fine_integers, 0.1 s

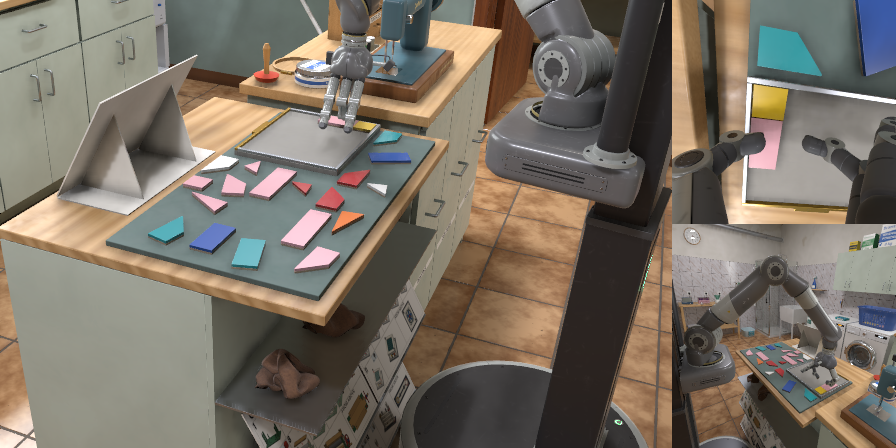R 607 -160 64, 0 3 -100, -22 97 3, 44, tips 0 -35 158, 30 122 159, 0 32 160, -30 124 158. Base. Camera -215 1496 756, 40 -78 -48, -88 -48 5
60728,-15998,6391,-3513,31184,541,4364,0,-3452,15809,3034,12229,15923,0,3242,16046,-3034,12354,15810,0,0,0

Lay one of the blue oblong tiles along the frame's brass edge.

56694,-13799,6962,-5088,31089,557,4380,0,-3429,15815,3034,12466,15694,0,3202,16034,-3034,12481,15686,13,0,0
